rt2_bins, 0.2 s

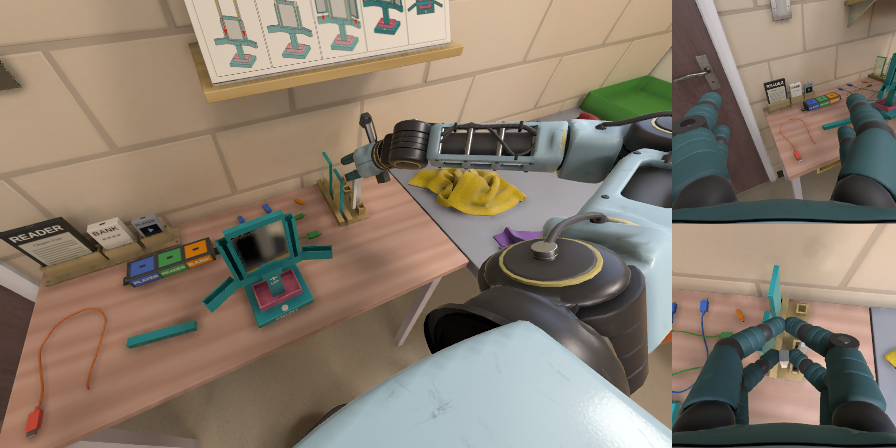R 506 -426 171, 73 -10 -68, -14 -99 0, 0, tips 19 -6 131, 19 7 131, -19 11 131, -19 -11 131. L 336 425 295, 84 -54 -7, -54 -83 -16, 112, tips 19 66 131, 19 -66 131, -19 -66 131, -19 66 131. Base. Head -39 50. Camera 111 -49 593, 50 -41 -76, -63 -78 0

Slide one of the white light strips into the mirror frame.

0 128 128 128 128 128 128 255 128 128 128 128 128 128 128 128 128 128 128 128 128 128 128 128 128 128 0 128 128 128 128 128 128 128 128 128 128 128 128 128 128 128 128 128
